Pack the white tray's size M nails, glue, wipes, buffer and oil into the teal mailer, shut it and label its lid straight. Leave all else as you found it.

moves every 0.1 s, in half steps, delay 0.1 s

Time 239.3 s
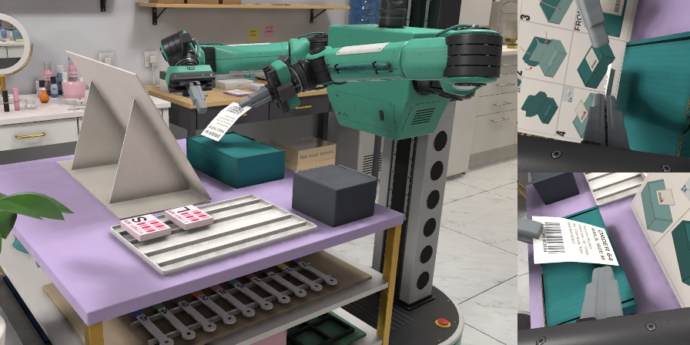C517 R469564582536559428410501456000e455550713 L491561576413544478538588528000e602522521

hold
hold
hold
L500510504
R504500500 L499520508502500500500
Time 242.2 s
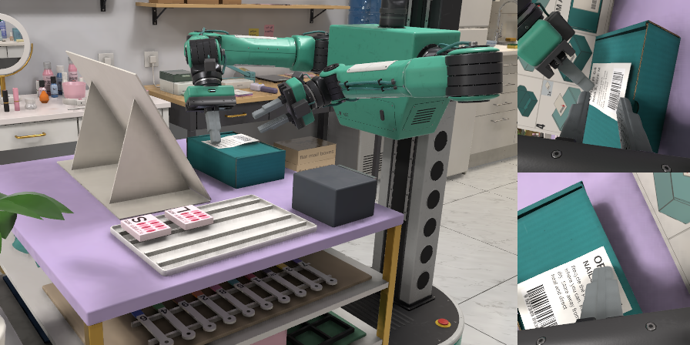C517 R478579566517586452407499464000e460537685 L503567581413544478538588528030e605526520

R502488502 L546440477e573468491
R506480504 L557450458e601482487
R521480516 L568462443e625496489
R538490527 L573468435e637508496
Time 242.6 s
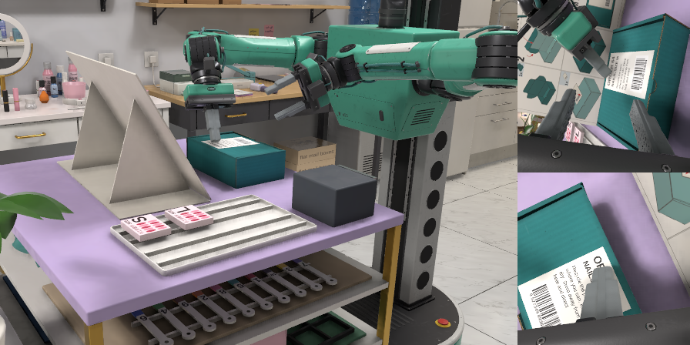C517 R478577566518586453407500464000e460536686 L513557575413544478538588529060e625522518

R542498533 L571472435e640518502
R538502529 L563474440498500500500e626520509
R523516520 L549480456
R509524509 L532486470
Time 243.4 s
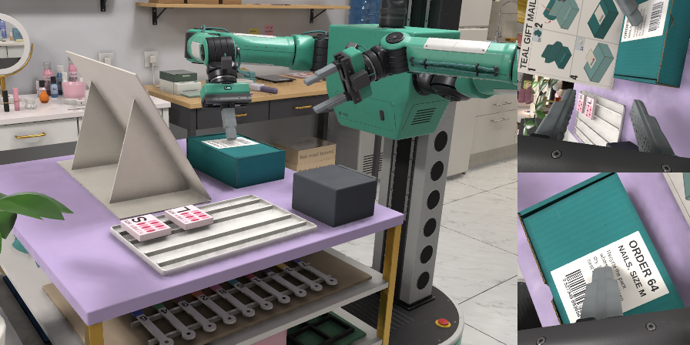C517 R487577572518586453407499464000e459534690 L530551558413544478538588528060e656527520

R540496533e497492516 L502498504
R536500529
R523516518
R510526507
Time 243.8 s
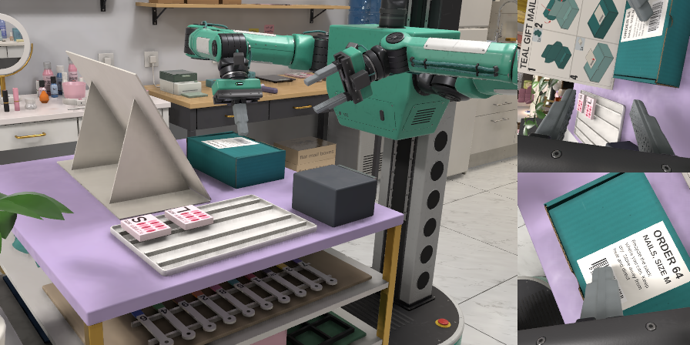C517 R495577578517586453407499464000e458533694 L530551558413544478538588528060e656527520

R502522504
hold
R500506504502500500500
hold
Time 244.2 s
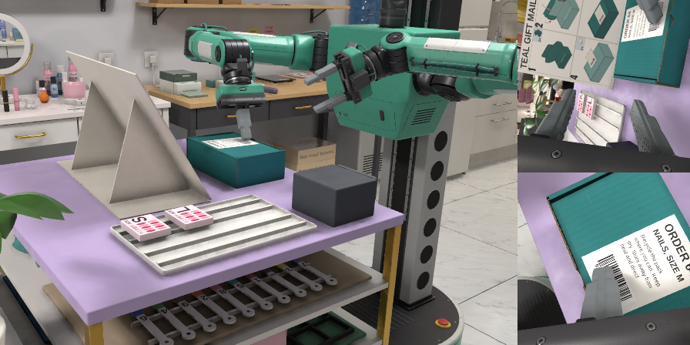C517 R495579578518586452407499464000e458535694 L530551558413544478538588528060e656527520

hold
hold
L498498504
hold
hold
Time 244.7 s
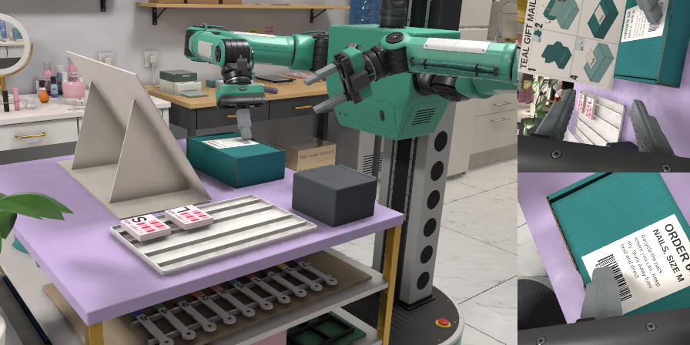C517 R495579578518586452407499464000e458534694 L530551559413544478538588528060e655527520

hold
R500484504
R498460506500500500540
R487436513494500498540
R476430524488500495540
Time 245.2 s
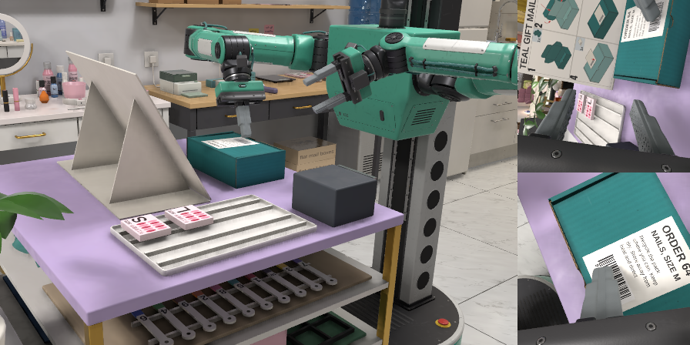C517 R495574578518586452407499464012e458532695 L530551558413544478538588528060e655527520

R455436543479500492540
R438446558471500488539
R429452563469500488500e490534610
R433456559471500488500e497536600
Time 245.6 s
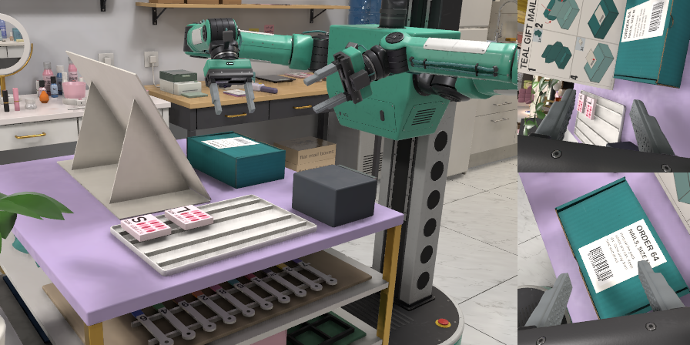C517 R484562588523576439406500465080e455536715 L530551559413544478538588528060e655527520

R451464544477498490500e501530572
R468478530484498495500
R485488515492500497500
hold
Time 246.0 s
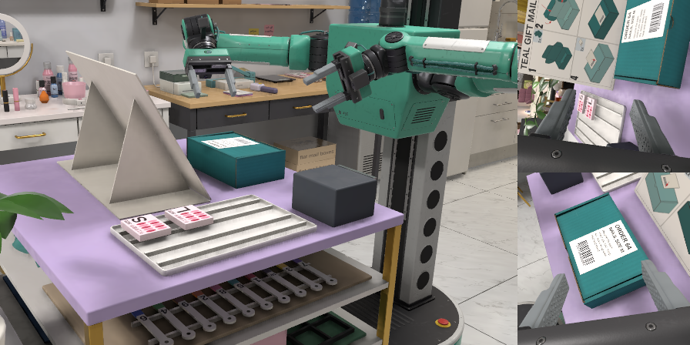C517 R474556596527565429407499464080e456540727 L530551559413544478538588528060e655526520

hold
hold
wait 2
R504498500
hold
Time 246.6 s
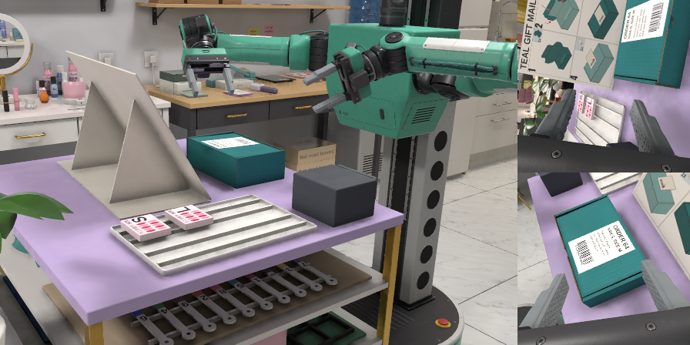C517 R474556596527564428407500464080e456540727 L530551559413544478538588528060e655526520

hold
hold
hold
hold
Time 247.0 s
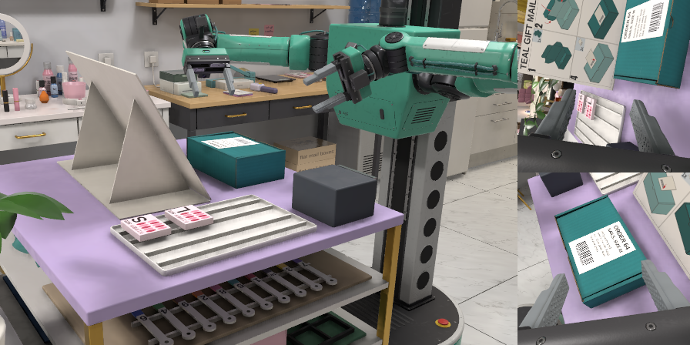C517 R475556596527564428407500464080e456540727 L530551559413544478538588528060e655526520

hold
hold
hold
hold
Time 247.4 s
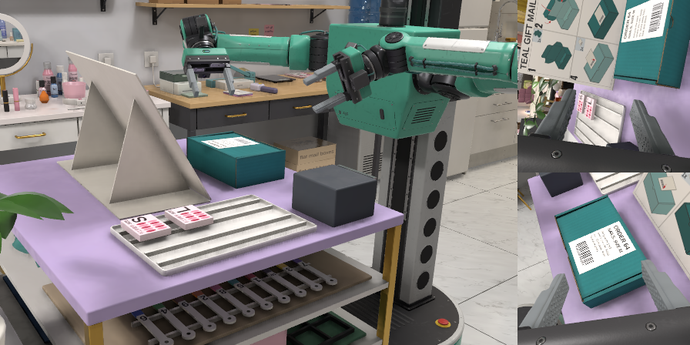C517 R475556596527564428407500464080e456540727 L530551559413544478538588528060e655526520

done
